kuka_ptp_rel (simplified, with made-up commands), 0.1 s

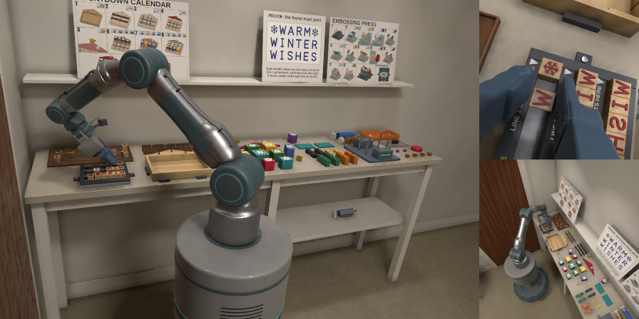R joints -56 44 80 -25 84 -36, 419 389 48, 11 -59 -80, -98 -19 1, 27. Torso joints 39. Base. Camera -867 211 609, 90 -21 -38, -19 -98 9

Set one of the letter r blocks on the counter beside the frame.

PTP_REL {A1 1.06, A2 -1.45, A3 0.78, A4 -0.66, A5 -2.44, A6 -5.37}
